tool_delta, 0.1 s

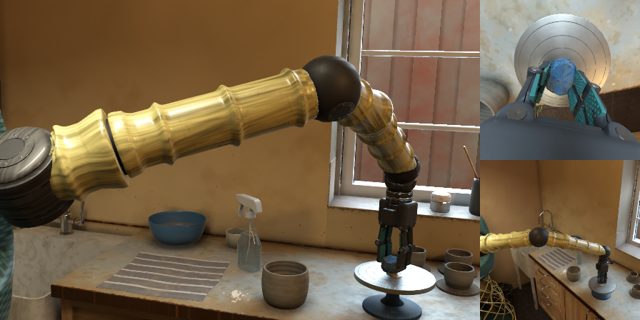R 401 468 1330, -1 100 0, 67 0 -74, 43. Camera 609, 0 17 99, 100 -2 0

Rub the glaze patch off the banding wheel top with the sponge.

R499502516500500500499
